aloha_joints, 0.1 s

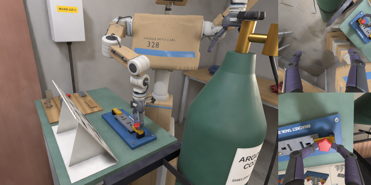R joints 75 -1 -98 60 -76 -9 120, 404 -80 79, 0 0 -100, 86 52 0, 31, tips 0 -24 145, 0 23 146. L joints -17 146 48 120 -69 52 -107, 295 287 454, 0 0 -100, 0 -100 0, 126, tips 0 75 146, 0 -74 147. Torso joints 665. Base. Camera 1123 41 560, -91 -15 -39, -18 98 4
[-0.296, 2.552, 0.840, 2.087, -1.204, 0.909, -1.861, 1.00, 0.000, 0.075, 0.146, 0.000, -0.074, 0.147, 1.307, -0.023, -1.711, 1.042, -1.320, -0.162, 2.090, 0.25, 0.000, -0.024, 0.145, 0.000, 0.023, 0.146, 0.665, 0.000, 0.000, 0.000]

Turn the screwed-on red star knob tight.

[-0.295, 2.553, 0.839, 2.087, -1.205, 0.909, -1.862, 1.00, 0.000, 0.075, 0.146, 0.000, -0.074, 0.147, 1.287, -0.021, -1.661, 1.025, -1.349, -0.200, 2.457, 0.13, 0.000, 0.004, 0.133, 0.000, -0.017, 0.124, 0.664, 0.000, 0.000, 0.000]
